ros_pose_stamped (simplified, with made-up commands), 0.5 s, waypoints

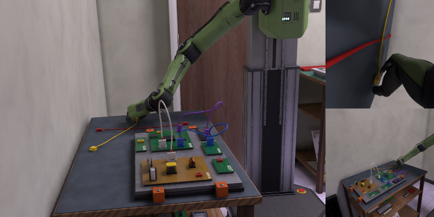R 106 -701 794, -84 -15 -52, 20 -98 -4, 23, tips 16 21 124, 15 73 125, 6 44 71, -10 41 63. Base. Camera 1671 -613 1271, -96 3 -27, 4 100 -5
pose: {position: {x: 0.1056, y: -0.7010, z: 0.7943}, orientation: {x: 0.865, y: 0.099, z: -0.491, w: 0.032}}
gripper: {position: 0.0227}
thumb: {thumb_x: 0.0157, thumb_y: 0.0208, thumb_z: 0.1242}
index: {index_x: 0.0151, index_y: 0.0730, index_z: 0.1253}
middle: {middle_x: 0.0061, middle_y: 0.0440, middle_z: 0.0709}
ring: {ring_x: -0.0101, ring_y: 0.0414, ring_z: 0.0630}
base: {forward: 0.0000, left: 0.0000, turn_left: 0.000}

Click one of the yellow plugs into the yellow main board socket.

pose: {position: {x: 0.1142, y: -0.6997, z: 0.8020}, orientation: {x: 0.865, y: 0.098, z: -0.492, w: 0.033}}
gripper: {position: 0.0229}
thumb: {thumb_x: 0.0155, thumb_y: 0.0206, thumb_z: 0.1242}
middle: {middle_x: 0.0059, middle_y: 0.0440, middle_z: 0.0735}
ring: {ring_x: -0.0101, ring_y: 0.0404, ring_z: 0.0660}
